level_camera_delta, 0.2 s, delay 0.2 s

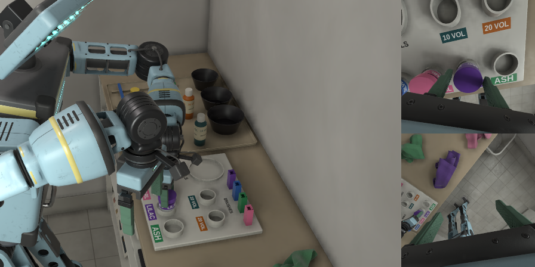R -77 753 807, 0 100 0, -37 0 -93, 110. L -49 1123 1260, 2 100 0, -17 0 -99, 63. Base. Camera 1194, 3 58 81, 100 -4 0

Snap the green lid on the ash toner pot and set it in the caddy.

R500500500 L500484503500500500501 B500500500
